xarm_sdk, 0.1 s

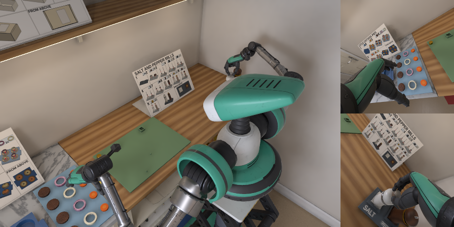R 433 -611 193, 0 0 -100, 94 34 0, 15, tips 15 30 125, 24 58 125, 6 62 125, -10 43 56, -22 41 51. L 342 480 239, 0 0 -100, -96 -26 0, 96, tips 15 12 123, 21 -106 124, 4 -106 125, -13 -107 122, -28 -104 102. Base. Camera -231 654 1037, 52 -55 -65, -73 -69 0
right.set_servo_cartesian([432.9, -611.0, 193.0, -179.9, -0.1, 110.0])
right.set_gripper_position(133)
right.move_thumb(15.1, 29.6, 124.6)
right.move_index(23.9, 57.5, 125.4)
right.move_middle(5.8, 61.9, 125.4)
right.move_ring(-10.2, 43.0, 56.1)
right.move_little(-21.9, 41.5, 50.9)
left.set_servo_cartesian([342.2, 479.9, 238.9, -180.0, -0.2, -74.6])
left.set_gripper_position(850)
left.move_thumb(15.1, 12.0, 123.1)
left.move_index(21.1, -105.7, 124.2)
left.move_middle(4.0, -106.2, 125.3)
left.move_ring(-12.5, -106.9, 121.5)
left.move_little(-28.1, -104.4, 102.2)
base.move(0.0, 0.0, 0.0)

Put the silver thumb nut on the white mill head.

right.set_servo_cartesian([433.1, -611.0, 189.6, -179.8, -0.1, 110.0])
right.set_gripper_position(2)
right.move_thumb(14.8, 40.7, 121.6)
right.move_index(23.6, 55.7, 124.8)
right.move_middle(5.7, 53.0, 121.6)
right.move_ring(-10.7, 42.4, 55.8)
right.move_little(-21.3, 41.0, 51.3)
left.set_servo_cartesian([342.1, 480.1, 238.9, -180.0, -0.2, -74.6])
base.move(0.0, 0.1, 0.0)
